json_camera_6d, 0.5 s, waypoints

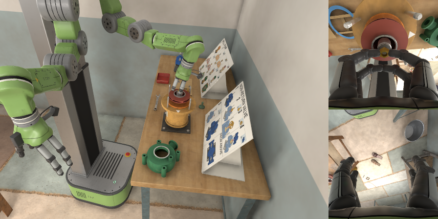R -354 143 649, -5 78 62, 92 28 -28, 126, tips 18 -74 147, 18 74 147, -18 74 147, -18 -74 147. L 62 -99 1122, -28 72 64, -22 60 -77, 14, tips 19 17 130, 18 -13 130, -18 -7 128, -18 6 127. Base. Camera 836, 5 -78 -62
{"right": {"position": [-0.354, 0.143, 0.649], "rotation": [0.393, -0.559, 0.730, 0.918, 0.282, -0.279], "gripper": 0.126, "thumb": [0.018, -0.074, 0.147], "index": [0.018, 0.074, 0.147], "middle": [-0.018, 0.074, 0.147], "ring": [-0.018, -0.074, 0.147]}, "left": {"position": [0.062, -0.099, 1.122], "rotation": [0.933, 0.359, 0.010, -0.221, 0.597, -0.771], "gripper": 0.014, "thumb": [0.019, 0.017, 0.130], "index": [0.018, -0.013, 0.130], "middle": [-0.018, -0.007, 0.128], "ring": [-0.018, 0.006, 0.127]}, "base": [0.000, 0.000, 0.000]}

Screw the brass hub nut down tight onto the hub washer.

{"right": {"position": [-0.354, 0.143, 0.649], "rotation": [0.393, -0.559, 0.730, 0.918, 0.281, -0.280], "gripper": 0.126, "thumb": [0.018, -0.074, 0.147], "index": [0.018, 0.074, 0.147], "middle": [-0.018, 0.074, 0.147], "ring": [-0.018, -0.074, 0.147]}, "left": {"position": [0.069, -0.104, 1.131], "rotation": [0.630, 0.666, -0.399, -0.748, 0.383, -0.542], "gripper": 0.000, "thumb": [0.019, 0.009, 0.127], "index": [0.017, -0.004, 0.126], "middle": [-0.018, -0.004, 0.126], "ring": [-0.018, 0.003, 0.126]}, "base": [0.000, 0.000, 0.000]}
